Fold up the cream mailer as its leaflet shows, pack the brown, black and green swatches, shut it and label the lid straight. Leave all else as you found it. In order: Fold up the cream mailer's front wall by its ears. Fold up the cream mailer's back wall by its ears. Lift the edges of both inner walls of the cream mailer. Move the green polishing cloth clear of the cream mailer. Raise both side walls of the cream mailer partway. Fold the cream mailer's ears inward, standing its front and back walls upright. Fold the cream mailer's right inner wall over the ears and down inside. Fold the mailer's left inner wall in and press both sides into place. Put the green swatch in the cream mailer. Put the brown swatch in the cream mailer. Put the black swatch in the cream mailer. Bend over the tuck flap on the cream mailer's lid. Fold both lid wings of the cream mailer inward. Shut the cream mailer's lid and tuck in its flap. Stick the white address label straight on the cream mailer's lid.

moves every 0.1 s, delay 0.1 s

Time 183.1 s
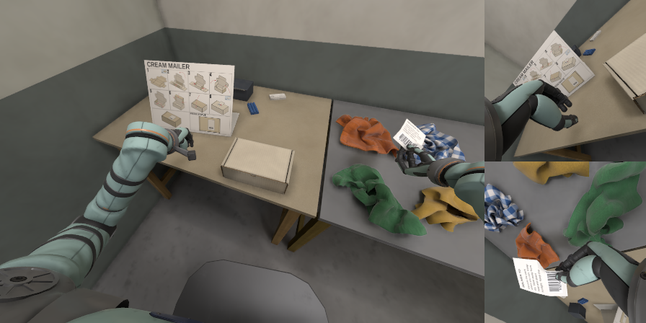C553 R621592329516500599488599502000t512534604i519541605m503543605e627593221 L457598337500598517500517402017t513475605i518446605m503446605e408605275 E510544

Rt505513495i498490495
hold
hold
Rt503513495i495489495
hold
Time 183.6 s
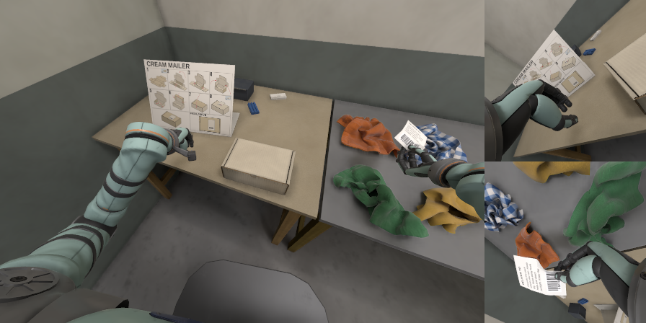C553 R622592329516500599488599502000t514534604i521540605m503543605e627593220 L457598337500598517500517402017t513475605i518446605m503446605e408605275 E510544

hold
R478497500497497499500
R457496501493493499500t503511496i495492496e503494519
R450496502492492499500t503509497i495493497m501497499e502494526
R449497502492491499500i495494497e501493529
